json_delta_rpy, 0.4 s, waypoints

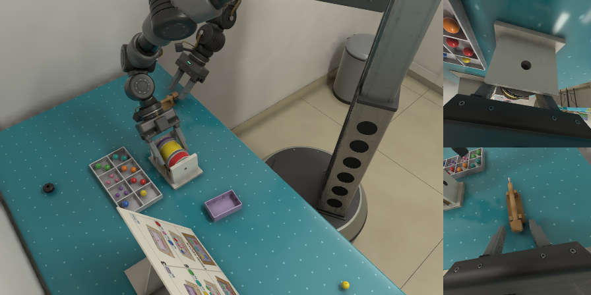R 507 179 816, 36 61 -70, 86 -52 -1, 50. L 395 443 836, -57 35 -74, -52 -85 0, 71. Base. Camera 24 1030 1692, 23 -59 -77, -94 -35 0

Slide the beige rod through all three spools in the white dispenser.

{"right": {"position": {"x": 2.4, "y": 5.3, "z": -12.2}, "rotation": {"roll": 0.0, "pitch": -0.1, "yaw": -0.1}}, "left": {"position": {"x": 0.0, "y": 0.2, "z": -0.1}, "rotation": {"roll": 0.1, "pitch": 0.0, "yaw": 0.0}, "grip": 0.56}}
